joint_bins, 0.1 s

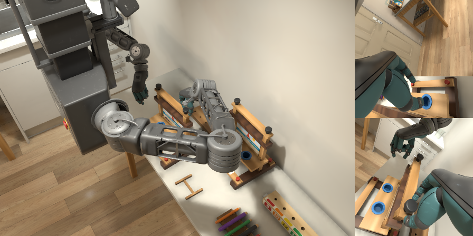R joints 97 54 -107 124 103 -44 -26, 389 -77 308, -1 0 -100, 4 100 0, 22, tips 15 21 125, 15 72 125, 7 44 74, -10 41 66. L joints 81 69 -102 134 108 -57 -93, 292 142 247, 21 -20 -96, 77 63 4, 21, tips 15 -22 124, 15 -72 125, 7 -44 74, -10 -40 66. Torso joints 563. Base. Camera -153 -946 1366, 34 59 -73, 85 -52 -3

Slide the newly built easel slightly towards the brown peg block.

127 127 129 126 131 126 122 58 128 128 128 128 128 128 128 128 128 128 128 128 120 123 120 132 100 141 151 57 128 128 128 128 128 128 128 128 128 128 128 128 128 128 128 128
